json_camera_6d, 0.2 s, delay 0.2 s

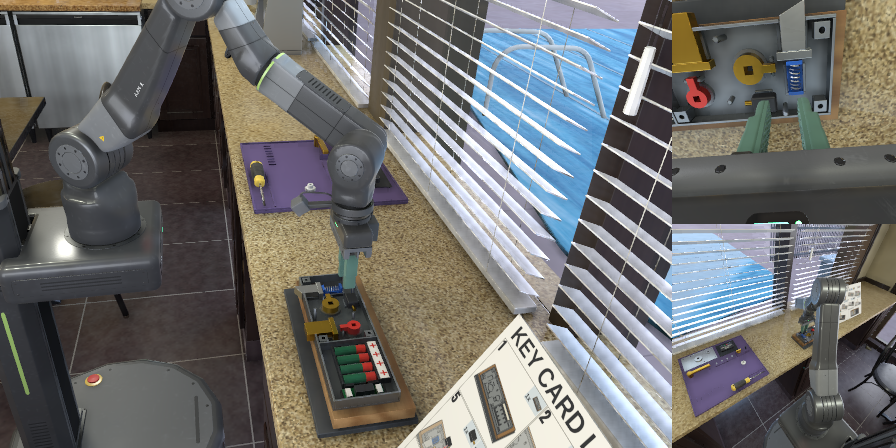R 19 91 1013, -5 86 51, -22 -51 83, 26. Base. Camera 1544, 5 -86 -51
{"arm": {"position": [0.019, 0.091, 1.013], "rotation": [-0.975, 0.066, -0.214, -0.217, -0.509, 0.833], "gripper": 0.026}, "base": [0.000, 0.000, 0.000]}

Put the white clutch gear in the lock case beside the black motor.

{"arm": {"position": [0.004, 0.042, 1.092], "rotation": [-0.975, 0.067, -0.214, -0.218, -0.509, 0.833], "gripper": 0.025}, "base": [0.000, 0.000, 0.000]}
